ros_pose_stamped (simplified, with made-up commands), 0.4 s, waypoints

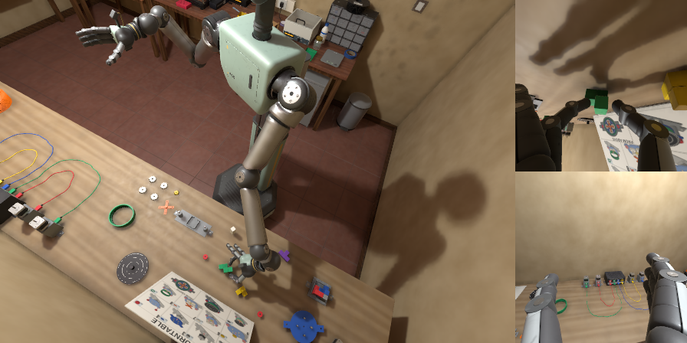R 513 -397 577, 98 19 -7, 20 -97 13, 126, tips 0 -75 145, 23 74 147, 0 74 147, -23 74 147. L 521 485 37, 52 -37 -77, 54 84 -4, 31, tips 0 25 145, 23 -102 130, 0 -23 146, -23 -102 130. Base. Camera 624 587 1153, -40 -33 -86, -77 63 12
right_pose: {position: {x: 0.5126, y: -0.3970, z: 0.5766}, orientation: {x: -0.722, y: -0.121, z: -0.681, w: 0.021}}
right_gripper: {position: 0.1261}
right_thumb: {thumb_x: 0.0000, thumb_y: -0.0753, thumb_z: 0.1451}
right_index: {index_x: 0.0230, index_y: 0.0736, index_z: 0.1467}
right_middle: {middle_x: 0.0000, middle_y: 0.0736, middle_z: 0.1467}
right_ring: {ring_x: -0.0230, ring_y: 0.0736, ring_z: 0.1467}
left_pose: {position: {x: 0.5207, y: 0.4850, z: 0.0369}, orientation: {x: 0.259, y: 0.904, z: -0.114, w: 0.321}}
left_gripper: {position: 0.0311}
left_thumb: {thumb_x: 0.0000, thumb_y: 0.0255, thumb_z: 0.1445}
left_index: {index_x: 0.0230, index_y: -0.1019, index_z: 0.1299}
left_middle: {middle_x: 0.0000, middle_y: -0.0233, middle_z: 0.1464}
left_ring: {ring_x: -0.0230, ring_y: -0.1019, ring_z: 0.1298}
base: {forward: 0.0000, left: 0.0000, turn_left: 0.000}

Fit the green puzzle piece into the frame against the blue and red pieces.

right_pose: {position: {x: 0.5120, y: -0.3969, z: 0.5767}, orientation: {x: -0.722, y: -0.121, z: -0.681, w: 0.021}}
left_pose: {position: {x: 0.5244, y: 0.4825, z: 0.0322}, orientation: {x: 0.258, y: 0.904, z: -0.113, w: 0.321}}
left_gripper: {position: 0.0309}
left_thumb: {thumb_x: 0.0000, thumb_y: 0.0256, thumb_z: 0.1445}
left_middle: {middle_x: 0.0000, middle_y: -0.0231, middle_z: 0.1463}
left_ring: {ring_x: -0.0230, ring_y: -0.1020, ring_z: 0.1298}
